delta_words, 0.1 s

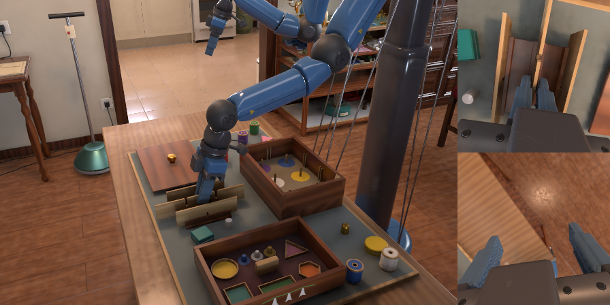R -77 414 1538, -33 94 3, 9 0 100, 94. L -81 603 833, -26 96 -10, -37 0 93, 11. Base. Camera 1436, -1 50 87, 100 2 0

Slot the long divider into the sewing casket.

L right 0 close 11 B500500500
